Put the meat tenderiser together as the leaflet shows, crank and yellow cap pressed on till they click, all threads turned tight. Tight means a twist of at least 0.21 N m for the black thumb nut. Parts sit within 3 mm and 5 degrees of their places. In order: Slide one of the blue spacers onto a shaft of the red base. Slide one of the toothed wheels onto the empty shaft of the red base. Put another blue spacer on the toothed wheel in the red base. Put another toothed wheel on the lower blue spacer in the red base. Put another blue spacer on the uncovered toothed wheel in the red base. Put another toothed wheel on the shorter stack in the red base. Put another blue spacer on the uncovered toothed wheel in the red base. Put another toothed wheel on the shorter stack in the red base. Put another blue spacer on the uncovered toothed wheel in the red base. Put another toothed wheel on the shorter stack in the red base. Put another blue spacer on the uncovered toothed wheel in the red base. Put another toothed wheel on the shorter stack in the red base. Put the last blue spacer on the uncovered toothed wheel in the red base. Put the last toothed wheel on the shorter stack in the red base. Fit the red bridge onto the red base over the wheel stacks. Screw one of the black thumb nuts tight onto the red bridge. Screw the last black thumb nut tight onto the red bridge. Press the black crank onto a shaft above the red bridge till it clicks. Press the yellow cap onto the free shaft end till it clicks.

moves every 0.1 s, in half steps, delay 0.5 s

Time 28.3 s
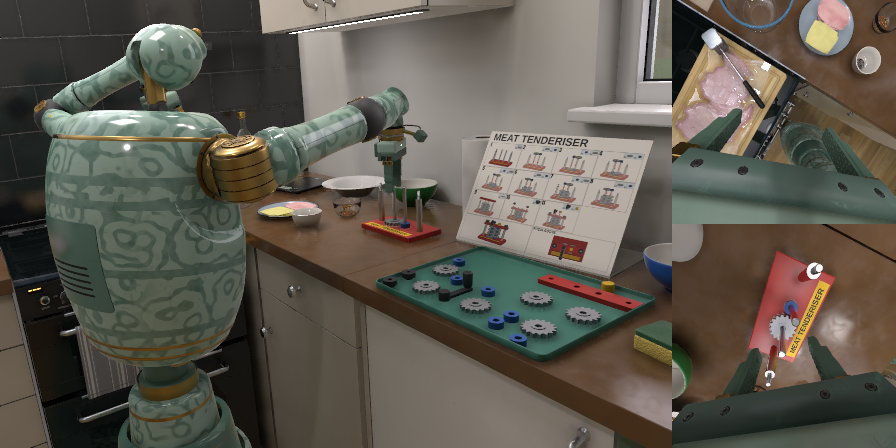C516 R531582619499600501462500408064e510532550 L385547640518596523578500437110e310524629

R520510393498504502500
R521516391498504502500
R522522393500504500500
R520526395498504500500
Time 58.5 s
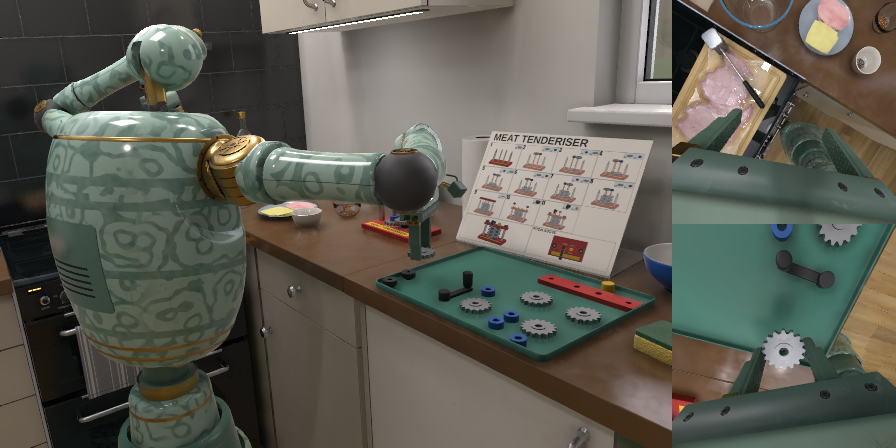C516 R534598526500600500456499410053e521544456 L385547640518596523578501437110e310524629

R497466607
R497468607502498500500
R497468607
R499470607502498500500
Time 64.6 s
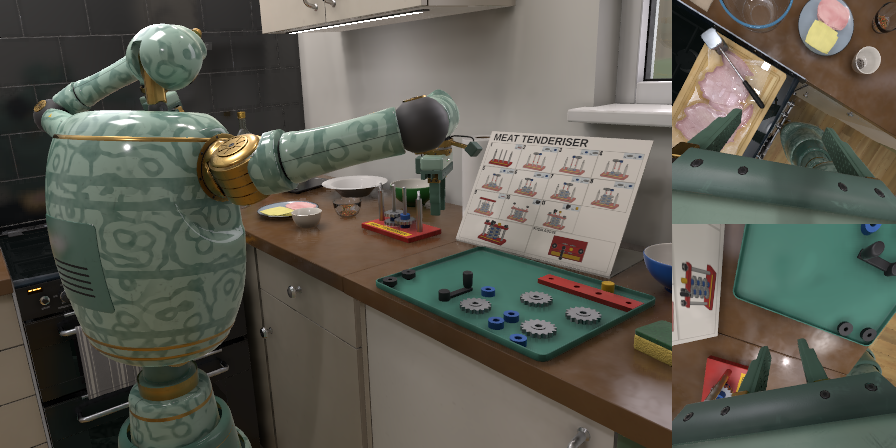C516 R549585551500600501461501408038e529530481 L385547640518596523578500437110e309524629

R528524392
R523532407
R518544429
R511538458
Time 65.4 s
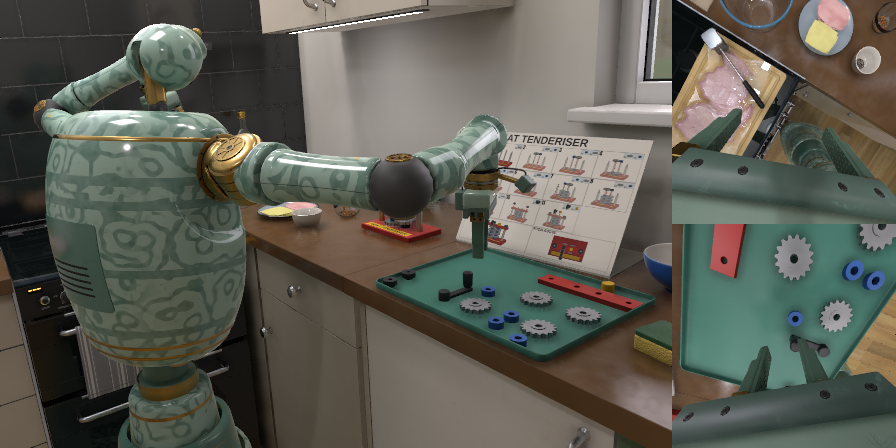C516 R561596506499600501461501408038e516548449 L385546639518596523578500437110e309524629

R500518500
R500538500
R500546498
R500542500
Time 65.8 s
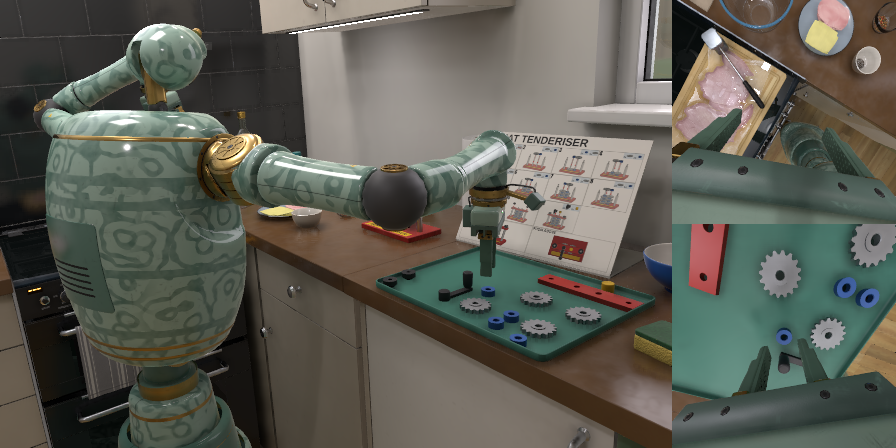C516 R562601501500600501461501408038e514550447 L385547640518596523578500437110e309524629

R500530500
R500516500
R500506498
hold
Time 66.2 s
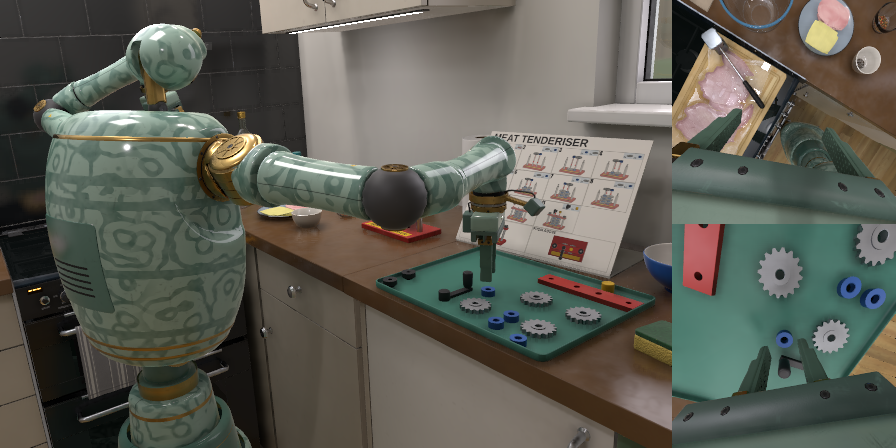C516 R562605501500600500461500408038e514550447 L385547640518596523578500437110e309524629

hold
R500498500500500500484
hold
hold
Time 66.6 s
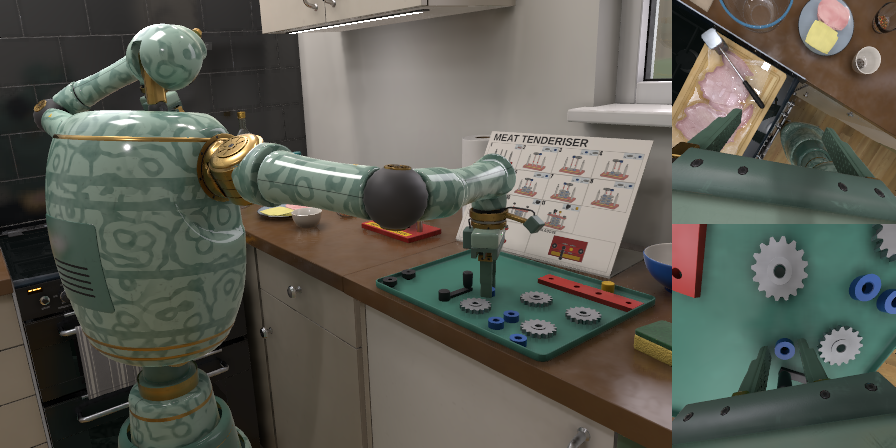C516 R562612501500600500461500408038e515550448 L385546640518596523578500437110e309524629

R500500500500500500494
hold
hold
R498494500
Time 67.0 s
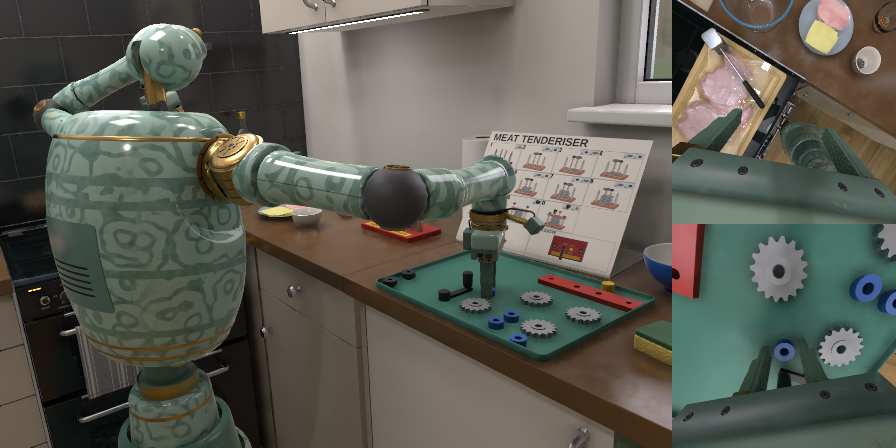C516 R562612501500600501461500408025e514550447 L385546640518596523578500437110e309524629

R498466500
R499436506
R492426533
R482432567498500500500
R477450591
R474466604
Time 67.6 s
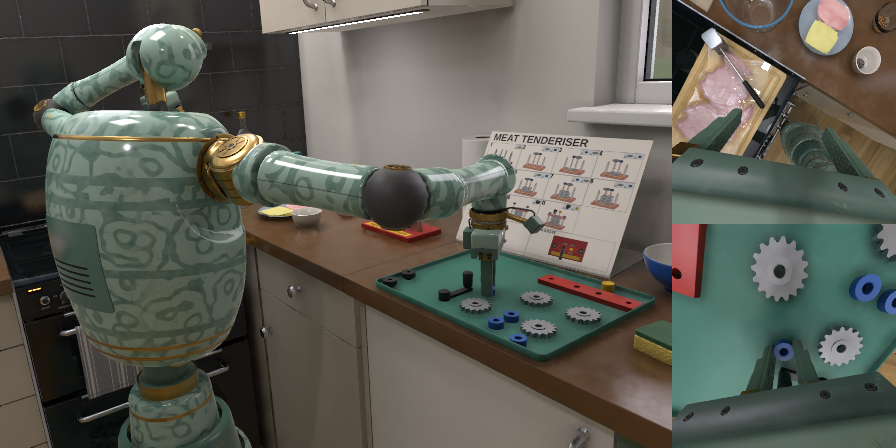C516 R562611501500600500461500408025e515550447 L385547640518596523578501437110e309524629

R470474608
R470476608
R470476608
R471476610
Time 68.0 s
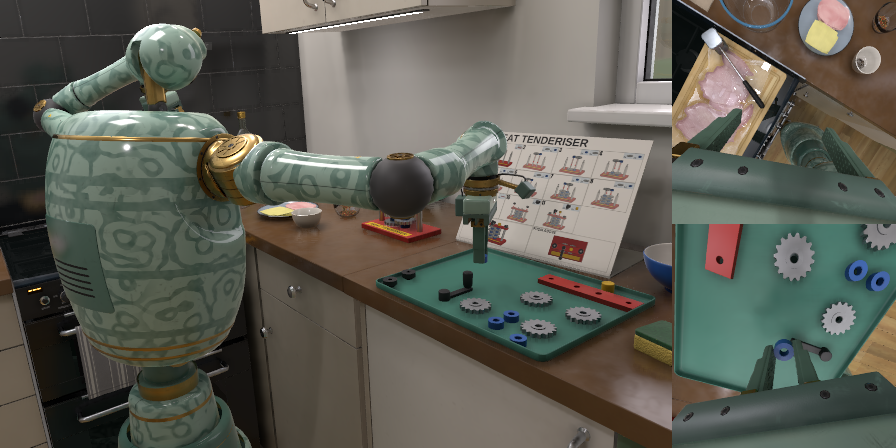C516 R560596511500600500461500408025e517546451 L385546639518596523578501437110e309524629

R473474610
R472474608e515470591
R470476608e509472596
R470476608e501474595
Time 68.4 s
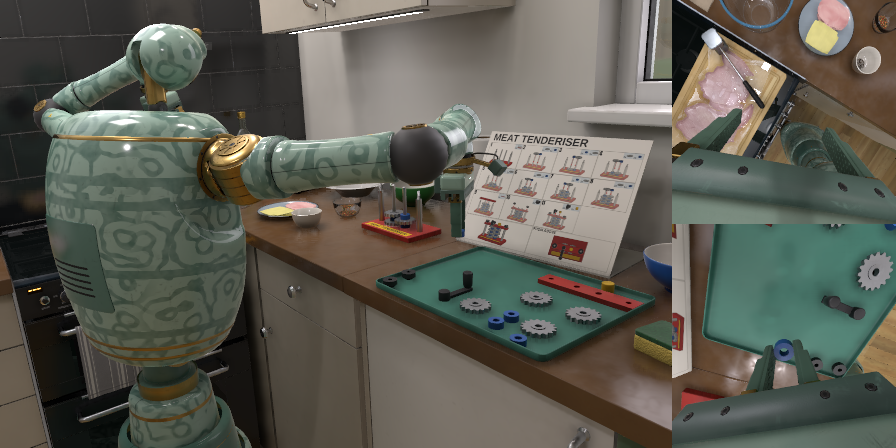C516 R554590534500600499461499408025e525538466 L385546639518596523578501437110e310524629

R472476608
R472474608502500500500
R473474610
R472478608
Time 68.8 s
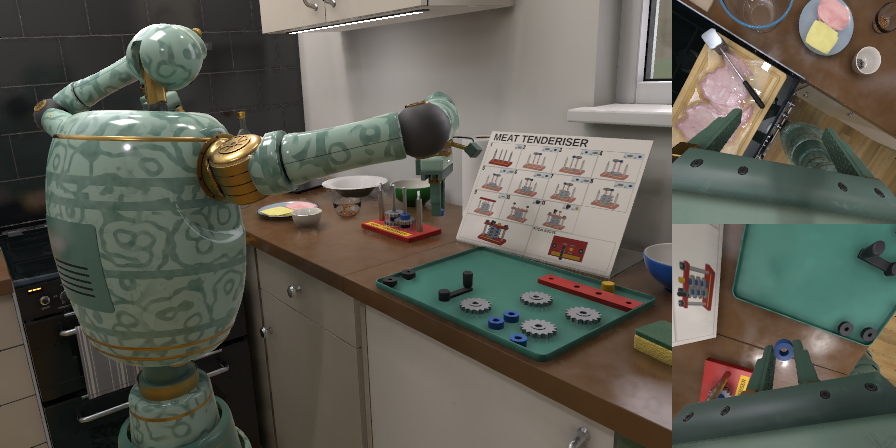C516 R548585557500600499461499408025e530531485 L385546640518596523578501437110e309524629

R470484608
R471490610
R473492612
R474494606
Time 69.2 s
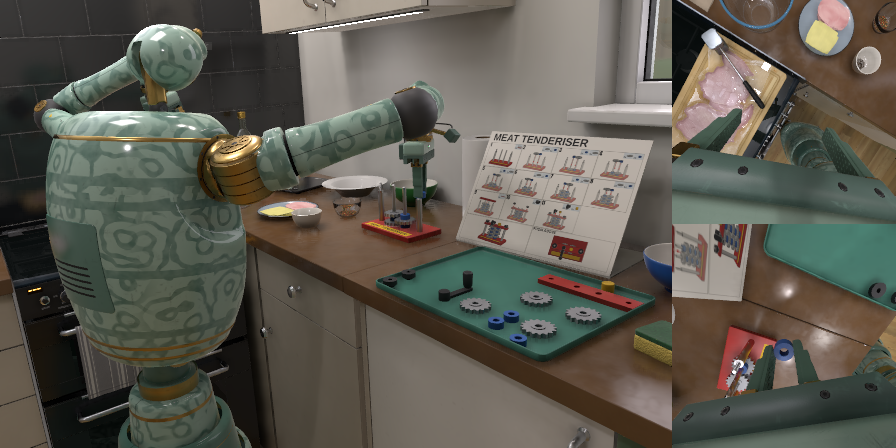C516 R542580581499600499461499408025e529526507 L385547640518596523578501437110e310524629

R480506583
R487516558
R495512527
R501504506
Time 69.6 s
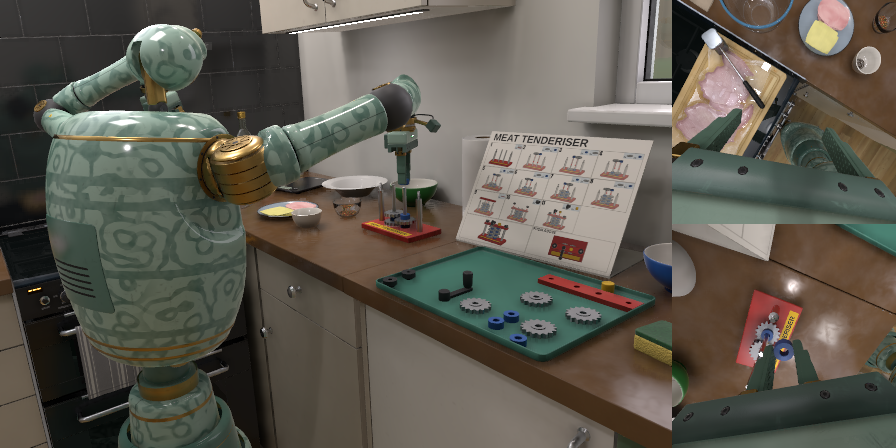C516 R535577604499600499461499408025e521525531 L385547640518596523578501437110e310524629

R502500500502500500500
R502500498
hold
hold
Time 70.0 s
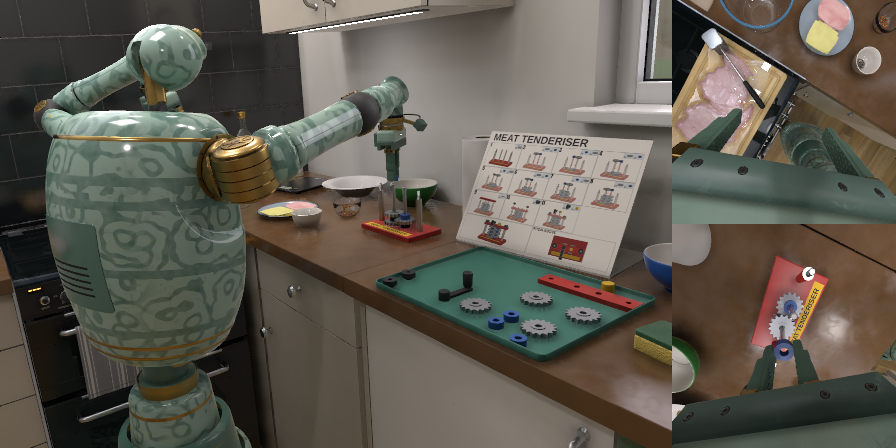C516 R531578621499600499461499408025e507529552 L385547640518596523578501437110e310524629

hold
hold
R500498498
hold
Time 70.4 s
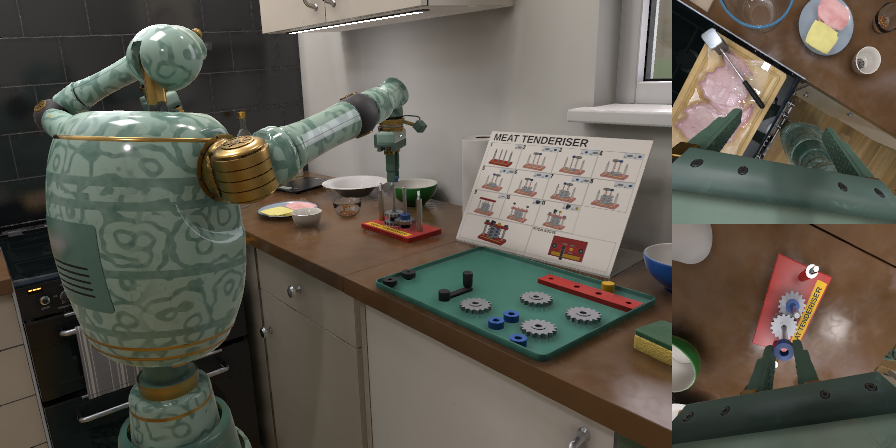C516 R531579621499600500461500408025e506529553 L385547640518596523578500437110e310524629

R500498498
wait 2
R500502498
R498506498
R498514498
R498520498
R500530498
R500542500
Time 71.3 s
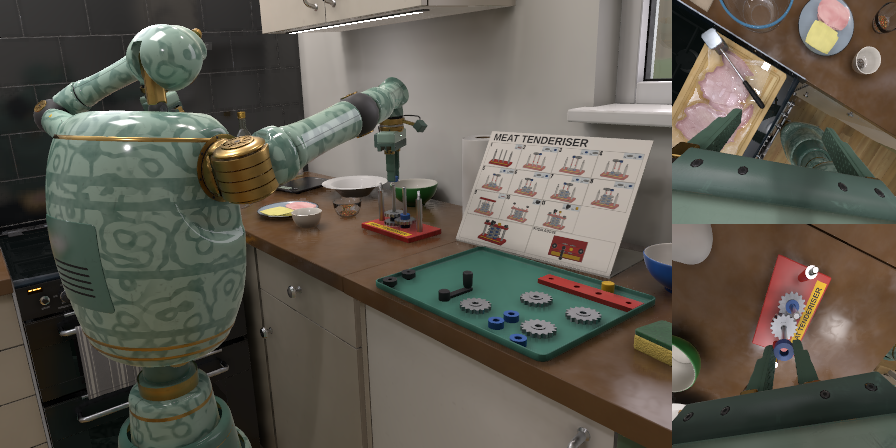C516 R531579621499600500461500408025e506529553 L385547640518596523578500437110e310524629

R498554500
R498558500
R500552498
R500540498
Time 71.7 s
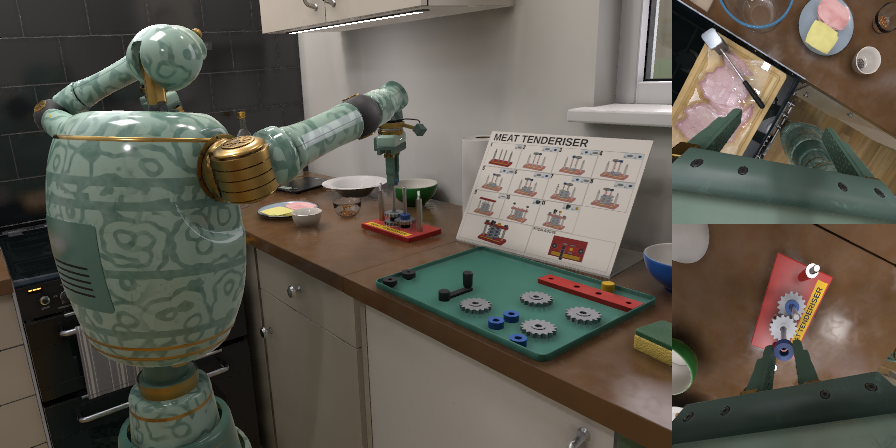C516 R531581620499600500461500408025e508530552 L385547640518596523578500437110e310524629

R500526498
R500514500
R500504500
hold
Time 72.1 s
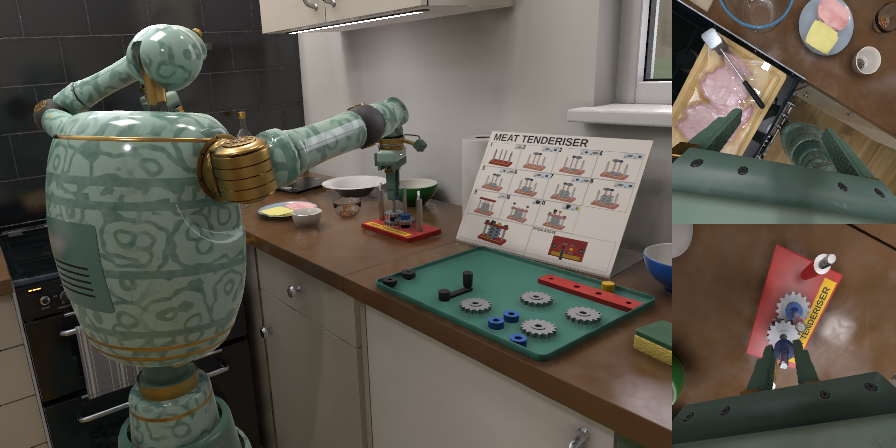C516 R531592621499600500461500408025e509536552 L385547640518596523578500437110e310524629

hold
R500500498500500500510
R500500498500500500509
hold
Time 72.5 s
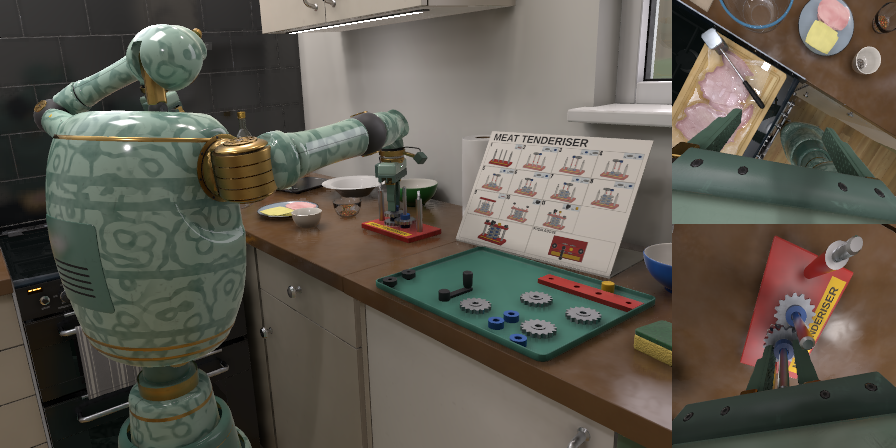C516 R531599620499600500461500408025e510539551 L385547640518596523578500437110e310524629

hold
R500480500
R500446500
R499416492
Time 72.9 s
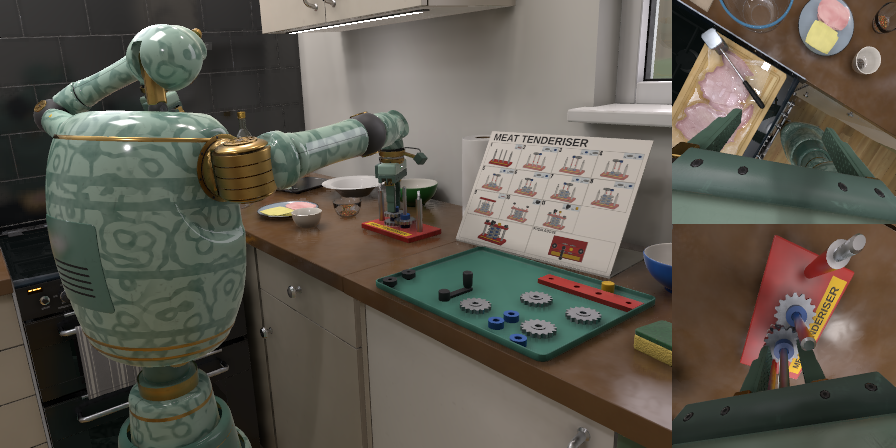C516 R531599620499600500461500408035e510540552 L385547640518596523578500437110e310524629

R502402480
R509420453
R513458420500498500500
R518486395
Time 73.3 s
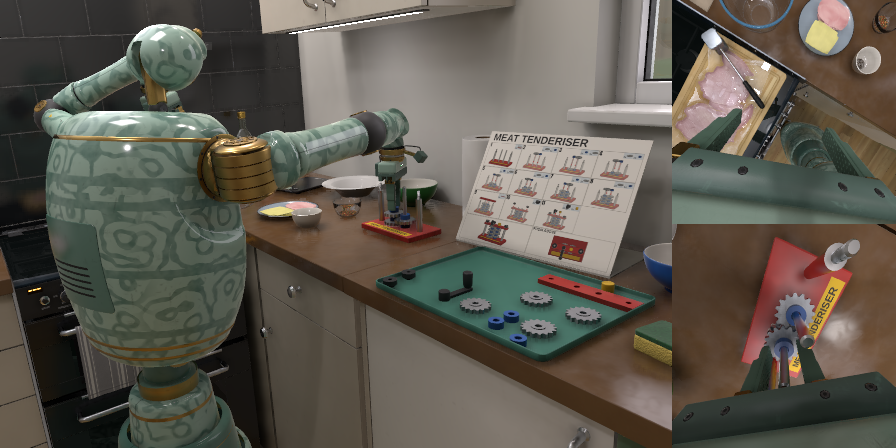C516 R531596621499600500461500408034e510539552 L385547640518596523578500437110e310524629

R519496387
R517500387498498502533
R515504387
R517508387498498500500
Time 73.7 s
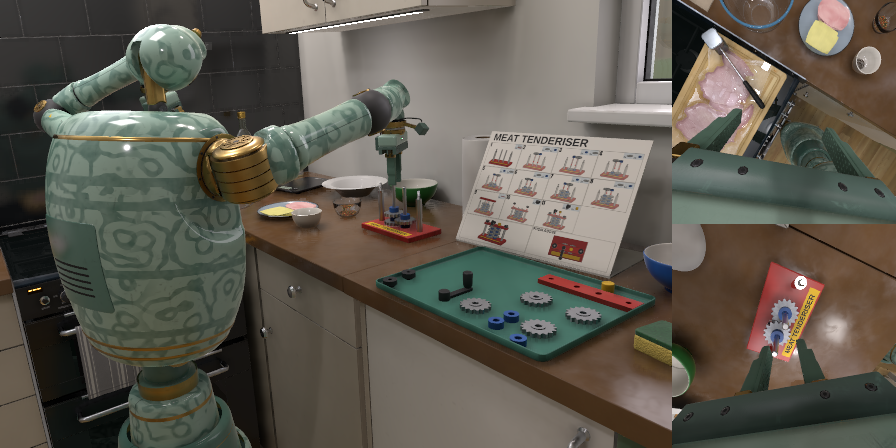C516 R532579614500600501461500408034e513528546 L385547640518596523578500437110e310524629

R517516387
R517522387498498500500
R517522389
R517524389498498502500
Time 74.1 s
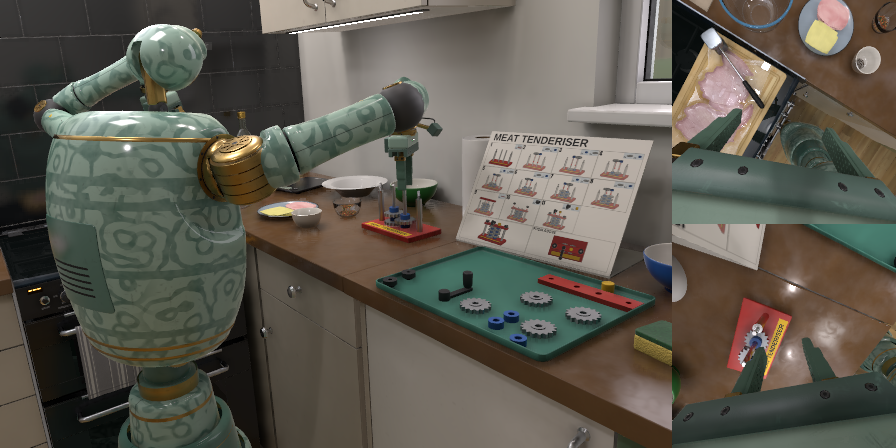C516 R536578590500600501463501407063e525524521 L385547640518596523578500437110e310524629

R517524391498498502500
R517524391498498500500
R517524389
R517524389498498500500
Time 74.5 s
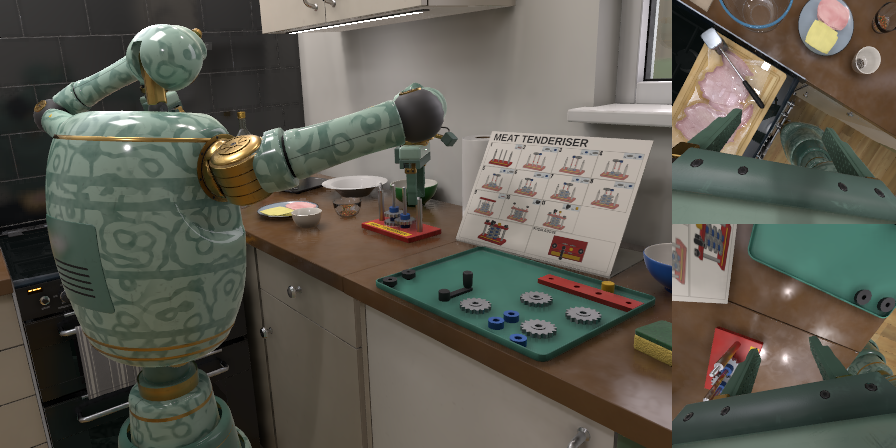C516 R539582566500600501464501407067e530526498 L385547640518596523578500437110e310524629

R517524389
R517524389498498500500
R517522389
R519524389498498500500
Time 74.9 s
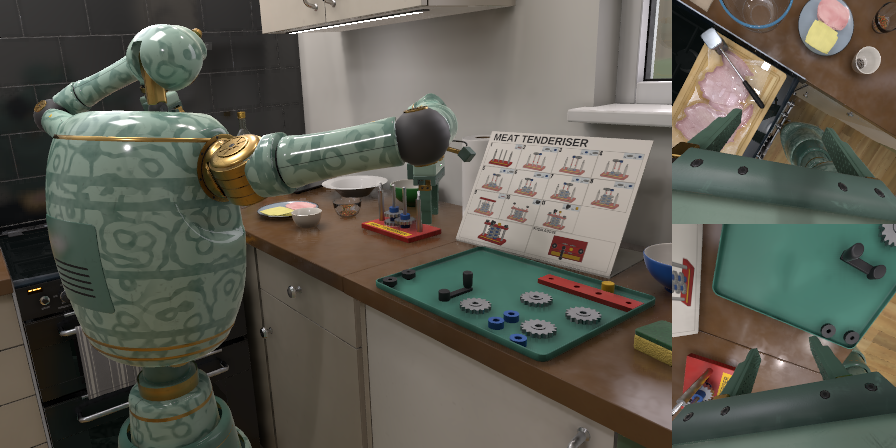C516 R543587543500600501465501406067e528532475 L385547640518596523578500437110e310524629

R519524389
R517526387498498500500
R517526389
R515536408498498498500
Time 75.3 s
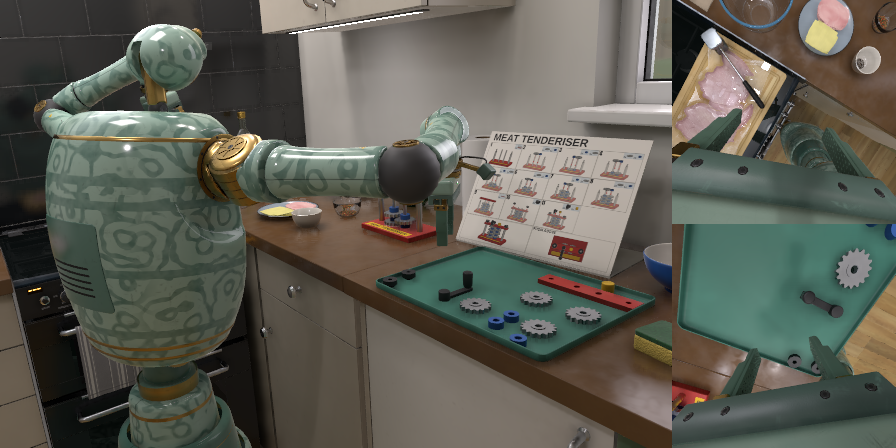C516 R547592520499600501467501406067e521543456 L385547640518596523578500437110e310524629

R509552441
R505548471
R503524490
hold
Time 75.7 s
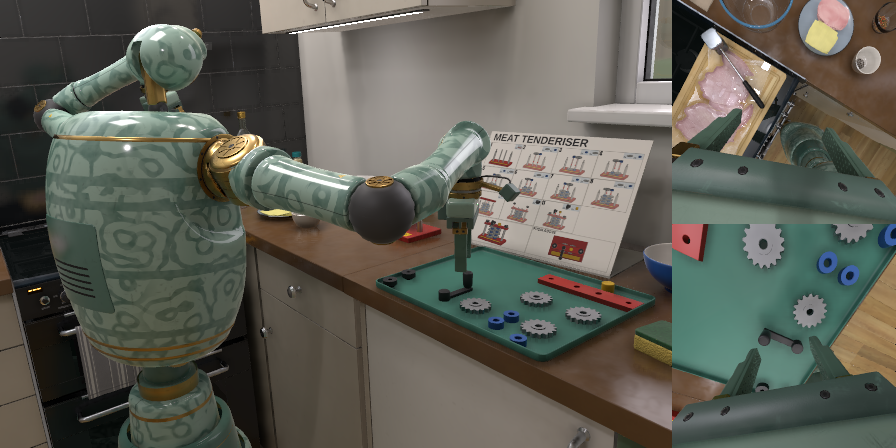C516 R551597497499600501468501405067e509553442 L385547640518596523578500437110e309524629

R498500498
hold
R500510500
R500526500
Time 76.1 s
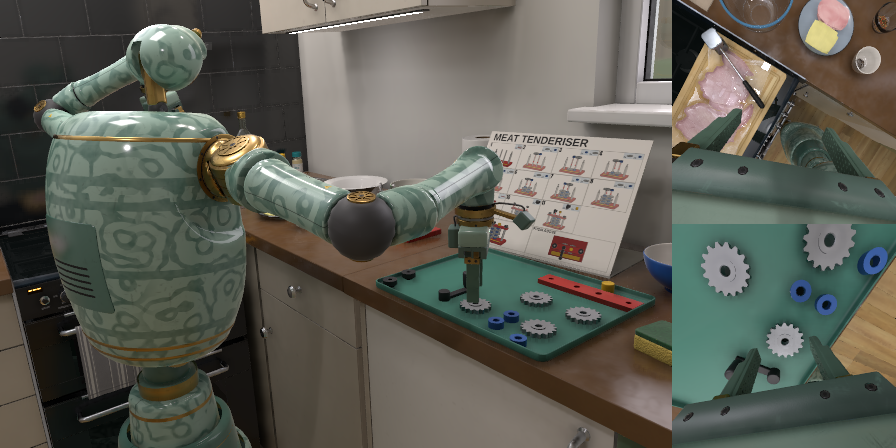C516 R553606486500600501469500405067e501556436 L385547640518596523578500437110e310524629

R500532500
R498524498
R500510498
R500502500
